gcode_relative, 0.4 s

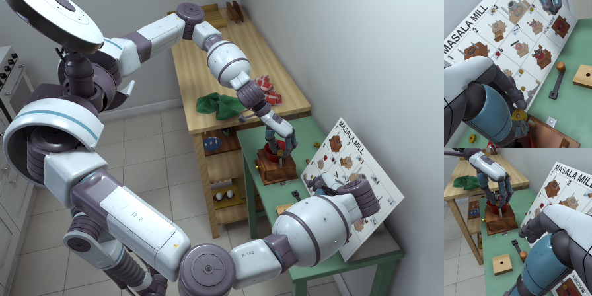R 675 -87 191, -54 19 -82, 34 94 0, 119, tips 21 -14 152, 30 130 154, 6 130 154. L 614 216 150, 0 2 -100, -92 39 1, 16, tips 22 -39 153, 34 -76 154, 9 -75 154. Base. Camera 516 -917 1111, -8 77 -63, 99 2 -11

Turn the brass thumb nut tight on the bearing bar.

T2 G91 G1 X0.6 Y0.5 Z-0.1 A0.2 B-0.3 C-22.3 S1.4
